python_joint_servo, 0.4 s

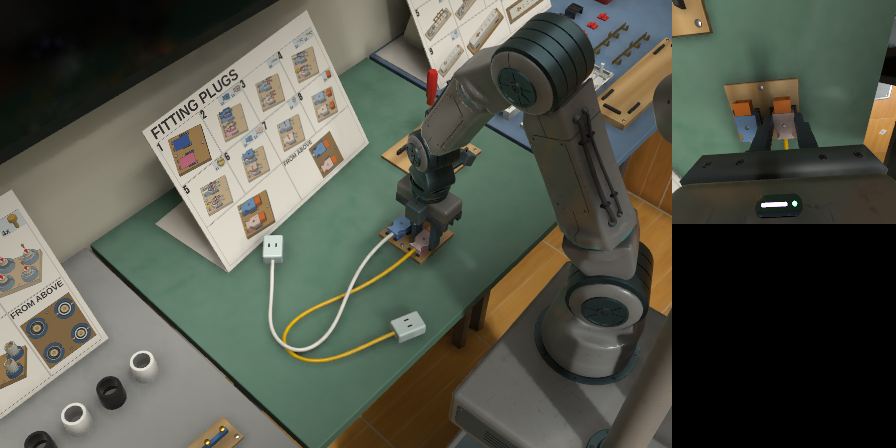R joints -23 20 -28 137 20 27 71, 395 -15 790, 0 0 -100, -100 6 0, 30. Torso joints 412. Base. Camera -127 784 1932, 44 -48 -76, -75 -66 -2
arm.servo_j([-0.397, 0.343, -0.491, 2.390, 0.354, 0.473, 1.241])
arm.gripper.move(0.030)
torso.move(0.412)
base.move(0.000, 0.000, 0.000)

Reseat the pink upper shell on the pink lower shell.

arm.servo_j([-0.394, 0.348, -0.487, 2.391, 0.358, 0.468, 1.237])
arm.gripper.move(0.029)
